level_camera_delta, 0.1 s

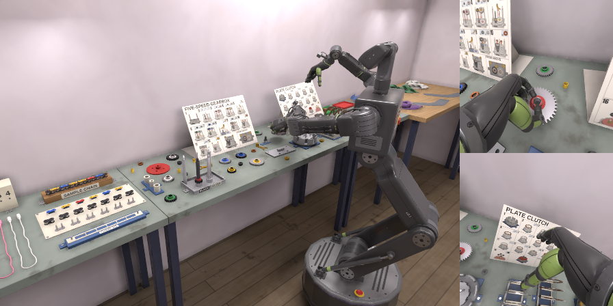R 512 446 1998, -16 98 -8, -47 0 88, 96, tips 15 -12 123, 21 106 124, 4 106 125, -13 107 122, -28 104 102. L 295 717 1860, 9 88 46, 98 0 -20, 10, tips 17 -29 107, 18 -64 108, 6 -45 62, -10 -43 56, -22 -42 51. Base. Camera 769, 0 42 91, 100 1 0

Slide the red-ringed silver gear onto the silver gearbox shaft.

R500500499500500500500 L481464475501486500490t502487493i503513493m500500500r500500500l501501501 B500500500
